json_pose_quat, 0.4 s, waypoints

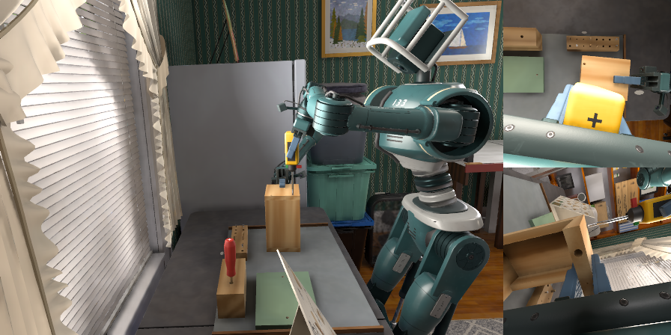R 446 -168 956, 10 100 0, 0 0 100, 15. L 421 -67 1111, 36 -9 -93, -24 -97 0, 42. Base. Camera 555 1122 1351, 0 -97 -23, -100 1 -4
{"right": {"position": [0.446, -0.168, 0.956], "rotation": [0.034, 0.034, 0.706, 0.707], "gripper": 0.015}, "left": {"position": [0.421, -0.067, 1.111], "rotation": [0.024, 0.975, -0.117, 0.189], "gripper": 0.042}, "base": [0.000, 0.000, 0.000]}

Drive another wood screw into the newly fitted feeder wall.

{"right": {"position": [0.447, -0.168, 0.955], "rotation": [0.033, 0.035, 0.705, 0.708], "gripper": 0.000}, "left": {"position": [0.465, -0.053, 1.146], "rotation": [0.026, 0.973, -0.132, 0.190], "gripper": 0.032}}
